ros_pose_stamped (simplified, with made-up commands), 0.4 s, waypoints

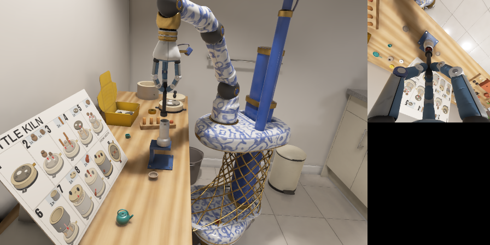R 498 272 1147, 0 1 -100, 25 97 1, 7, tips 0 -11 146, 11 6 146, -10 6 146. Base. Camera 759 1017 1368, -38 -83 -40, -92 38 8
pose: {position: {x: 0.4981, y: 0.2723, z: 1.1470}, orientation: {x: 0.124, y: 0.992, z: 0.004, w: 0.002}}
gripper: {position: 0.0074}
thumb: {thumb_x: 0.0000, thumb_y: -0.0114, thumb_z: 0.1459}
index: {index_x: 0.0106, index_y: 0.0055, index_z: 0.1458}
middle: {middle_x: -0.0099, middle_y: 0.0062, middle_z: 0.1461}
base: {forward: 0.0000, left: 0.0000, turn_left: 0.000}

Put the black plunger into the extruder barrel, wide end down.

pose: {position: {x: 0.4940, y: 0.2710, z: 1.1225}, orientation: {x: 0.122, y: 0.993, z: 0.005, w: 0.001}}
gripper: {position: 0.0000}
thumb: {thumb_x: 0.0000, thumb_y: 0.0004, thumb_z: 0.1393}
index: {index_x: -0.0044, index_y: -0.0035, index_z: 0.1358}
middle: {middle_x: 0.0052, middle_y: -0.0025, middle_z: 0.1363}
base: {forward: 0.0000, left: 0.0001, turn_left: 0.000}
